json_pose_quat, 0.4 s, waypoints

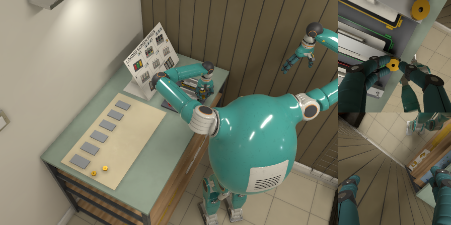R 267 -350 1153, 0 0 -100, 0 100 0, 126, tips 0 -75 146, 12 74 147, -12 74 147. L 432 76 861, 1 -1 -100, -34 -94 0, 14, tips 0 16 145, 12 -16 146, -12 -16 146. Base. Camera -711 571 2262, 60 -15 -79, -23 -97 0
{"right": {"position": [0.267, -0.350, 1.153], "rotation": [0.000, 0.000, -1.000, 0.000], "gripper": 0.126, "thumb": [0.000, -0.075, 0.146], "index": [0.012, 0.074, 0.147], "middle": [-0.012, 0.074, 0.147]}, "left": {"position": [0.432, 0.076, 0.861], "rotation": [0.002, 0.985, -0.174, 0.006], "gripper": 0.014, "thumb": [0.000, 0.016, 0.145], "index": [0.012, -0.016, 0.146], "middle": [-0.012, -0.016, 0.146]}, "base": [0.000, 0.000, 0.000]}

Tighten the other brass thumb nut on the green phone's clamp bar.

{"left": {"position": [0.431, 0.078, 0.861], "rotation": [0.001, 0.803, -0.596, 0.003], "gripper": 0.000, "thumb": [0.000, -0.004, 0.135], "index": [0.012, 0.001, 0.139], "middle": [-0.012, -0.001, 0.140]}}
